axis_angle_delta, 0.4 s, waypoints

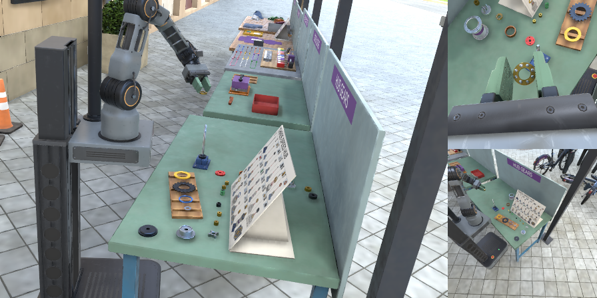R 368 146 1148, 41 -73 -56, -87 -49 0, 30. Base. Camera 227 -1645 1617, 13 92 -37, 99 -10 11

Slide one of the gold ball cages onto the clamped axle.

position: 1.6 -8.8 -12.1; rotation: -0.03 -0.01 -1.00 4.8; gripper: 2.5
base: 0.0 0.0 0.0
